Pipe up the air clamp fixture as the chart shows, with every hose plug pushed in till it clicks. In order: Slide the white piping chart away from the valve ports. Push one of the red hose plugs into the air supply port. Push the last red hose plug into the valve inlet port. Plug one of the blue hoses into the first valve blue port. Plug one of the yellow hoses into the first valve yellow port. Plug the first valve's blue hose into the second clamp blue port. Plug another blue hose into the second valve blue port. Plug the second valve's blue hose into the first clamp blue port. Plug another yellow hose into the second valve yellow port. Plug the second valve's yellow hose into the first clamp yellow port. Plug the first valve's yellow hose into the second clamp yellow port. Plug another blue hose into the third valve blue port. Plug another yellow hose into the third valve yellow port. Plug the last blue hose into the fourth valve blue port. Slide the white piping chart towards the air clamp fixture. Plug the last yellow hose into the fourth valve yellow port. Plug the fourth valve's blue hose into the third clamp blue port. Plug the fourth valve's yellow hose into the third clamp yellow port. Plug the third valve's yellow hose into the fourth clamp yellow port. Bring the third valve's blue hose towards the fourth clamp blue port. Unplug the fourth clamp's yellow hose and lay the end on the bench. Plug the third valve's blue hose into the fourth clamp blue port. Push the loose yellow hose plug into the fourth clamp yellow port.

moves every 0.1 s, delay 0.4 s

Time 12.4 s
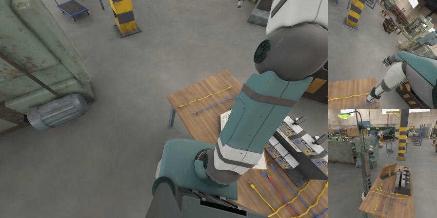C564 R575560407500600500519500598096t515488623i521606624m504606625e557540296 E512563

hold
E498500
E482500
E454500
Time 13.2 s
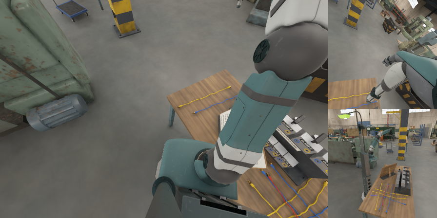C564 R569560409500600500516500599096t515488623i521606624m504606625e555540298 E510563

E355500
E370500
E396500
E433500
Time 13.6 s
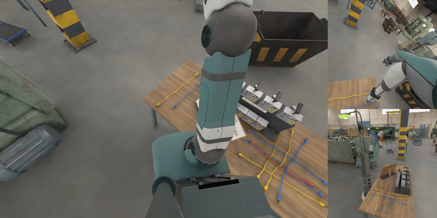C564 R483560421500600500470500596096t515488623i521606624m504606625e520540315 E484563

hold
hold
hold
hold
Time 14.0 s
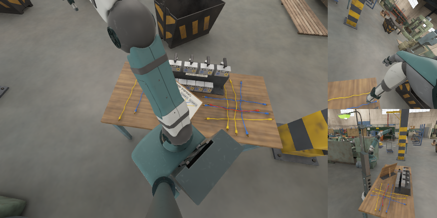C564 R390560386500600500426500567096t515488623i521606624m504606625e475540314 E453563

hold
hold
R504506507499503500500t500502501i500498501m500498500
R508513516497507501500t500512501i500488501m500488500
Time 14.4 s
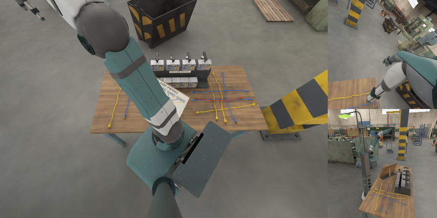C564 R378560377500600500421500561096t515488623i521606624m504606625e469540311 E449563

R514523526496511502500t500511501
R521531534495515503500t500513500i500488500m500488500
R528537539494518503500t500511500i500489500m500488500
R533541542493520503500t500513500i500488500m500488500
R537543542493521503500t500514500i500488500m500488500
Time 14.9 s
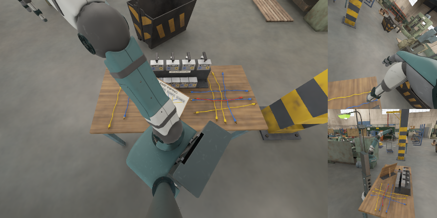C564 R380564381499600497425501566089t515495624i521598626m504600625e470540313 E449563

R541544540493521504500t500512500i500489500m500488500
R545543536494521504500t500501500i500497500m500496500
R547543532494521504500t500509499i500493499m500496499
R549543529494521504500t500502500i500496500m500495500
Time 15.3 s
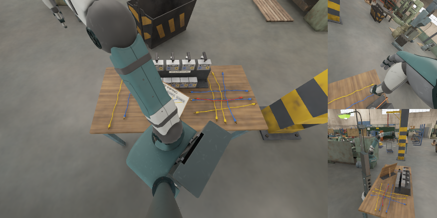C564 R391580396493599489445506583060t515509624i521583626m504585625e474540317 E449563

R551543526494522504500t500503500m500495500
R553543522495522505500t500506500i500496500m500498500
R555542518495521505500t502523495i500485497m500494498
R556542514495521504500t500505499i500496499m500498499
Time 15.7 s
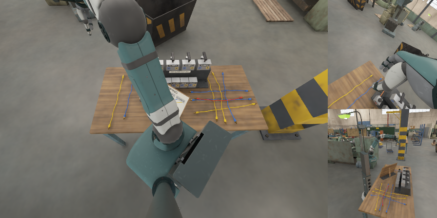C564 R408598410483597483472512595042t515519624i521575625m504577625e480540321 E449563

R558542511495522505500t500495501i500504501m500500501
R559541507495522505500
R560540502495522505500
R560540497496522505500i500502500
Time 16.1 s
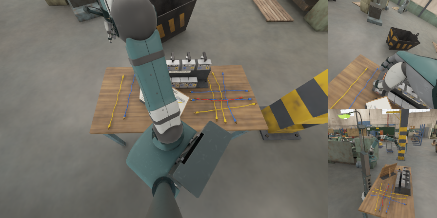C564 R431618419469594482506520598018t516534622i521563624m504570624e486539323 E449563

R558540493496522505500
R553540489496521505500
R545541487497518504500
R529539488498512503500
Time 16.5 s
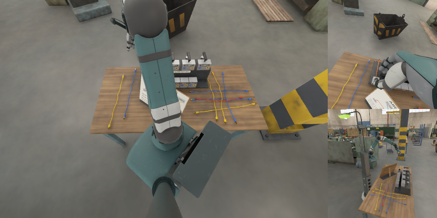C564 R451633421459590487531528591035t515522625i521572626m504572626e492539325 E449563

R513536490498506502500
R503529493
R499520496
R498510498
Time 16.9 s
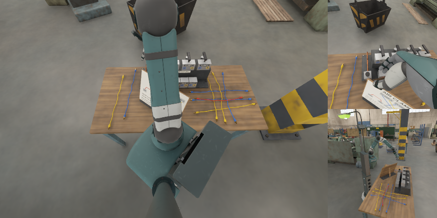C564 R471652416450586496554535577036t515522625i521572626m504572626e496540328 E449563

hold
hold
hold
R498507499500499500500
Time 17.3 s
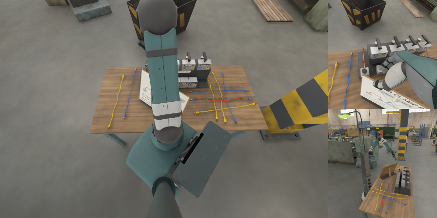C564 R471661414449586496555536575036t515522625i521572626m504572626e495543332 E449563

R496515498
R493521497500498500500
R491524498500498500500
R491525497500498500500
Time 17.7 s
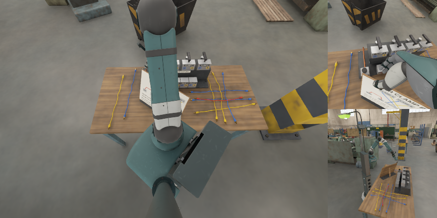C564 R471662414449586496555536575036t515522625i521572626m504572626e495543333 E449563

R492524497500498500500
R494520497
R495515499501499500500
R497508499
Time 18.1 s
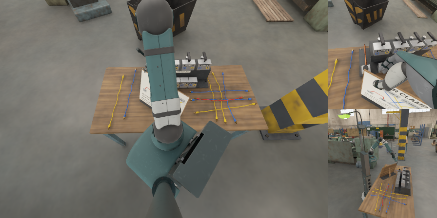C564 R468671413450586494553536577036t515522625i521572626m504572626e493548338 E449563

hold
hold
hold
Rt500506500i500494500m500494500
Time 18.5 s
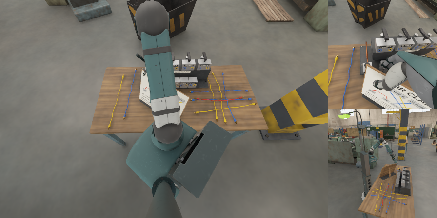C564 R466678412450586494551536578036t515522625i521572626m504572626e491551341 E449563

hold
Rt500506500i500494500m500494500
Rt500505500i500494500m500494500
Rt500505500i500494500m500494500
Rt500505500i500494500m500494500
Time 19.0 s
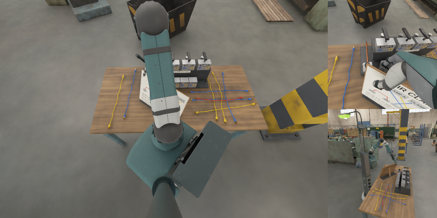C564 R466678412450586494551536578028t515526625i521568626m504568626e491551341 E449563

Rt499505500i500494500m500494500
Rt499505500i500494500m500494500
Rt500505500i500494500m500494500
Rt500506500i500495500
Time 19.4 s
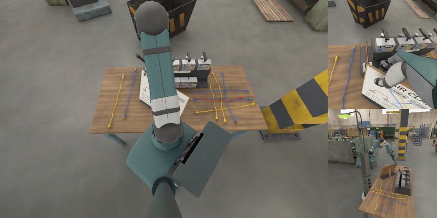C564 R466678412450586494551536578015t516531625i521561626m504561626e491551341 E449563

Rt500506500i500499499m500499499
Rt500506500
Rt501506498i499493498m500495498
Rt502516493i499485495m500491496
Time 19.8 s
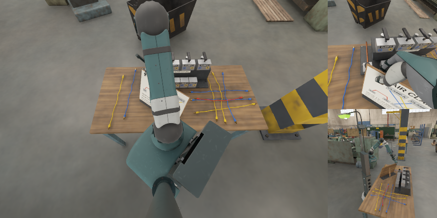C564 R466678412450586494551536578005t515536625i521557626m504556626e491551341 E449563

Rt503525487i498478491m501487494
Rt503528486i498479490
Rm501489495
hold
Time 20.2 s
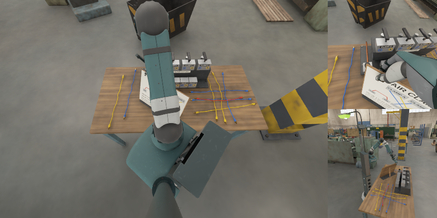C564 R466678412450586494551536578001t515540625i521556626m504556626e491551342 E449563

hold
R498499498500499500500
R497499495500498499500
R495499492499496499500
R494499489499495498500
R492499486500494498500
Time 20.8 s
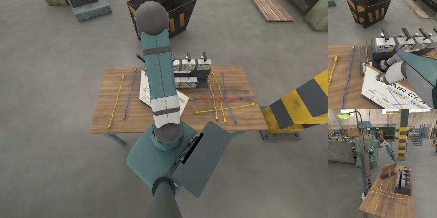C564 R466678412450586494551536578000t516539624i523553626m505553626e491551341 E449563

R491499484500493498500
R490499483499492497500
R490499483499492497500
R491499484499492498500
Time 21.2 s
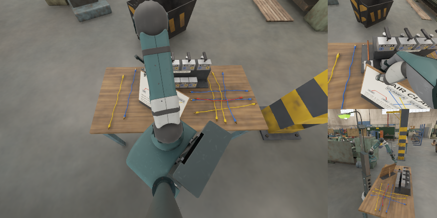C564 R464678409452587490548535581000t516539624i523553626m505553626e490550340 E449563

R492499485500493498500
R493499487500494498500
R495499491500496499500
R497499495499498499500
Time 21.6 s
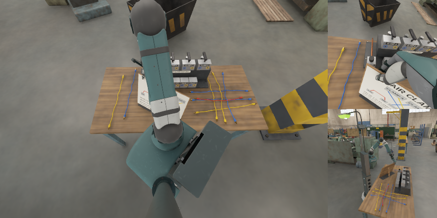C564 R461678402456589484540535585000t516539624i523553626m505553626e488548337 E449563

hold
R499499499
hold
hold
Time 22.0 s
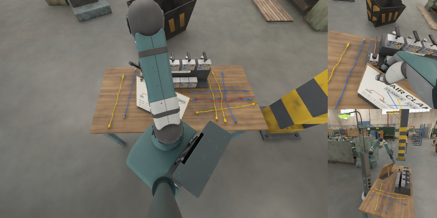C564 R459678397459589482534534588000t516539624i523553626m505553626e487547336 E449563

hold
hold
R499498499
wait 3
R498498497500498500500
R497498493500496499500
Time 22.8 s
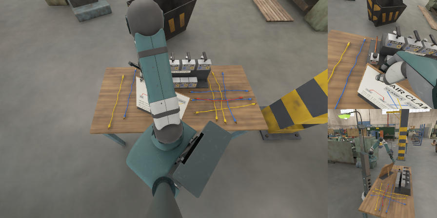C564 R458678397459589481534534587000t516539624i523553626m505553626e487547336 E449563

R495498489500495499500
R494498486500494498500
R493498483500492498500
R493498482500492498500
R493498481499492498500
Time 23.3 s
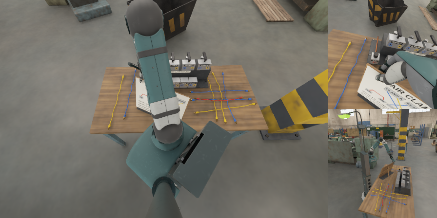C564 R458678395461590479531534589000t516539624i523553626m505553626e487546335 E449563

R493498481499492498500
R493499482500492498500
R494499484500493498500
R496498488499495498500
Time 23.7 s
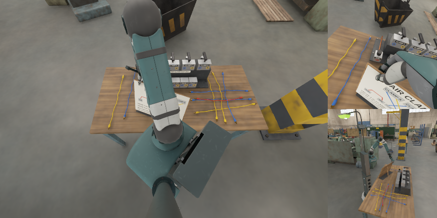C564 R455678388465591476523533591000t516539624i523553626m505553626e486545332 E449563

R497499491499496499500
hold
hold
hold
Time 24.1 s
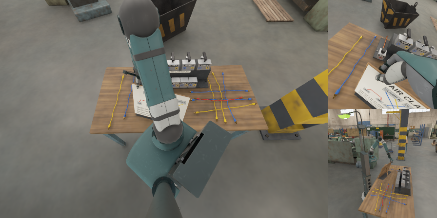C564 R453678381471591472515533593000t517539624i523553626m505553626e484543329 E449563

Rt501515494i498490496m500496498
Rt501500500i500499500m500499500
Rt500498500i500502500m500502500
Rt500496500i500504500m500504500
Rt499491499i500511499m500512500
Rt499487499i500515499m500514499
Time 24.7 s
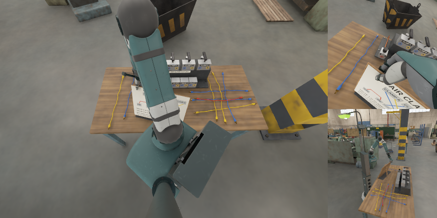C564 R453678380472592471513533593000t517538625i523554626m505553626e484543329 E449563

Rt499491500i499510500m500510500
Rt499496500i498504500
hold
Rm499500500
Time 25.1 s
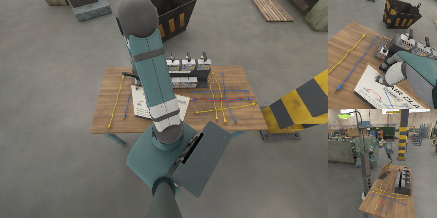C564 R453678380472592471513533593018t516530624i523564625m505563626e484543329 E449563

R500495501
R502488503500501500500
R504480506
R505475508500502500500
R505472509500502500500
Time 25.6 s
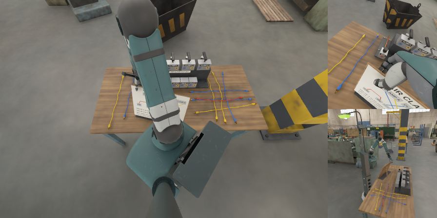C564 R453678380472592471513533593027t515526624i521568625m504568626e484543328 E449563

R505471509500502500500
R505475508500502500500
R504481506
R502488504
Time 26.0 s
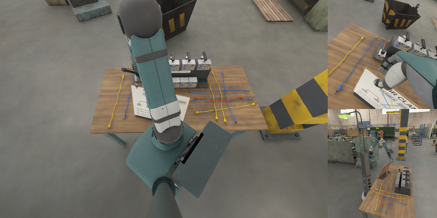C564 R454669383471592472515533593027t515526624i521568625m504567626e488539323 E449563

hold
hold
hold
hold
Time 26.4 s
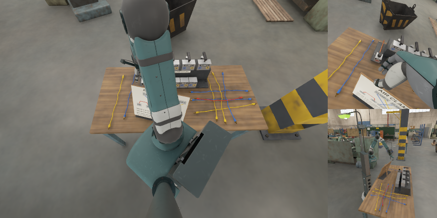C564 R456659386471592473517533593027t515526624i521568625m504567626e491536318 E449563

hold
R500501500
hold
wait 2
B498500497
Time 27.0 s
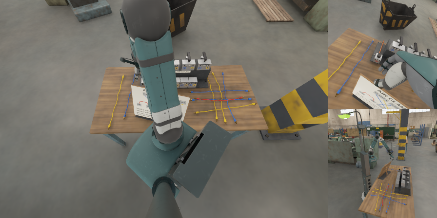C564 R456659386471592473517533593027t515526624i521568625m504567626e491536318 E449563

B493500487
R501500500 B485500472
R503499500 B476501457
R503499500 B469502444
R502499500500501500500 B463502435
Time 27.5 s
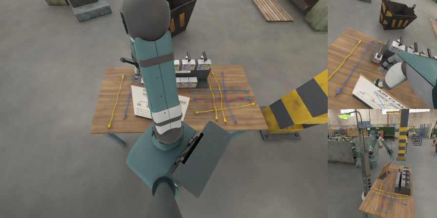C564 R456659386471592473517533593027t515526624i521568625m504567626e492536318 E449563

B460502430
R500500499 B458503425
R501500499 B458503423
B459503428
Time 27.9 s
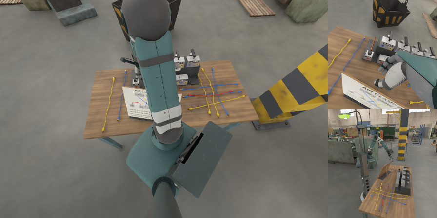C564 R456659386471592473517533593027t515526624i521568625m504567626e491536318 E449563

B462502435
B468502444
B474501455
R498500501 B482501468
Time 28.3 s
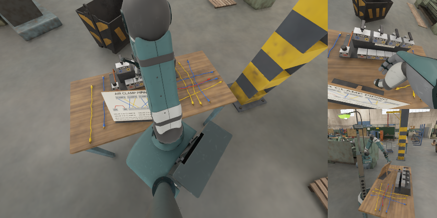C564 R456659386470592473517533593027t515526624i521568625m504567626e493536317 E449563

B490500484
R498500500
R498501500
hold
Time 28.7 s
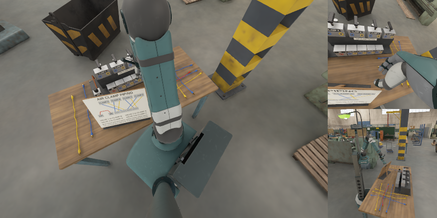C564 R456659386470592473517533593027t515526624i521568625m504567626e491536318 E449563

hold
R501501501500500500500
R502507505501499500500
R503516511502498499500
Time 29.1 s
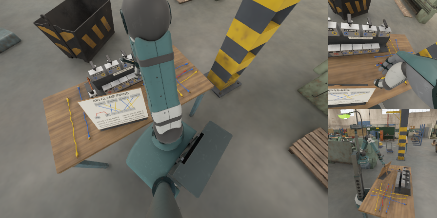C564 R456659386470592473517533593027t515526624i521568625m504567626e491536318 E449563

R506527520504496499500
R509536527506495498500
R511543531507494497500
R512547534508493497500
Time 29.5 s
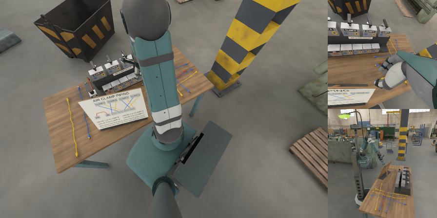C564 R456661387471592473517532593027t515526624i521568625m504567626e490537322 E449563

R513549535508493496500
R514549535508493496500
R514549535508493495500
R513549535509493495500
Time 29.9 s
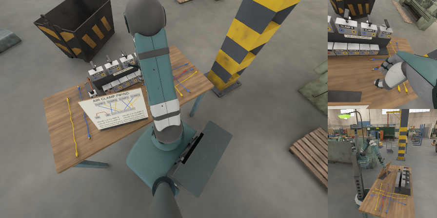C564 R460677399476595478510525596027t515526624i521568625m504567626e487549338 E449563

R513550535509492495500
R513550535508492495500
R512549532508493495500
R510548527507494496500
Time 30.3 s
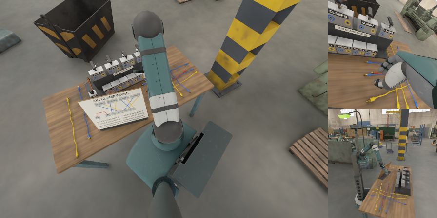C564 R465697413484598486501514599027t515526624i521568625m504567626e487567354 E449563

R508543518505496497500
R505537511503498498500
R503528506502499499500
R502520502
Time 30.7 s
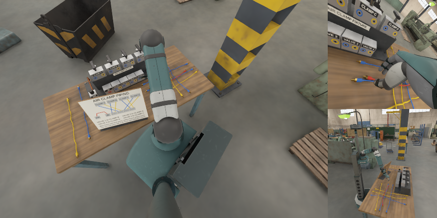C564 R469718427492600495491504600027t515526624i521568625m504567626e487588364 E449563

R501510500
R500503500501500500500
hold
hold
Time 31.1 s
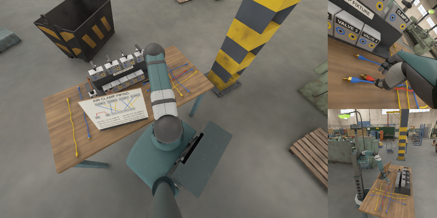C564 R471732432495600498488501599027t515526624i521568625m504567626e488601367 E449563

R496503499500499500500t500505500i500495500m500494499
R493507498t500510500i500490500
R491511498500498500500t500507500i500495500m500494500
R492512498i500495500m500495500
